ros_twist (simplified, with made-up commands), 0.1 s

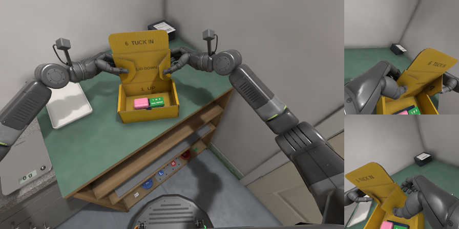R 579 -5 991, -7 90 -44, 100 8 0, 54, tips 15 11 125, 21 80 125, 4 80 125, -12 81 121, -27 83 109. L 569 141 991, 7 -89 -44, -100 -9 1, 3, tips 15 -32 124, 22 -50 125, 4 -51 125, -12 -52 121, -27 -52 109. Base. Head -2 52. Camera 90 -15 1366, 58 -1 -82, -4 -100 -1

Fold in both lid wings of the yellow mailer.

right_twist: {linear: {x: -0.048, y: -0.076, z: -0.001}, angular: {x: -0.08, y: 0.01, z: -0.56}}
right_gripper: {position: 0.053}
right_thumb: {thumb_x: 0.000, thumb_y: 0.000, thumb_z: 0.000}
right_index: {index_x: 0.000, index_y: 0.000, index_z: 0.000}
right_middle: {middle_x: 0.000, middle_y: 0.000, middle_z: 0.000}
right_ring: {ring_x: 0.000, ring_y: 0.000, ring_z: 0.000}
right_little: {little_x: 0.000, little_y: 0.000, little_z: 0.000}
left_twist: {linear: {x: 0.000, y: 0.000, z: 0.000}, angular: {x: 0.00, y: 0.00, z: 0.00}}
left_gripper: {position: 0.000}
left_thumb: {thumb_x: 0.000, thumb_y: 0.000, thumb_z: 0.000}
left_index: {index_x: 0.000, index_y: 0.000, index_z: 0.000}
left_middle: {middle_x: 0.000, middle_y: 0.000, middle_z: 0.000}
left_ring: {ring_x: 0.000, ring_y: 0.000, ring_z: 0.000}
left_little: {little_x: 0.000, little_y: 0.000, little_z: 0.000}
cmd_vel: {linear: {x: 0.000, y: 0.000}, angular: {z: 0.00}}
head: {pan: 0.00, tilt: 0.00}
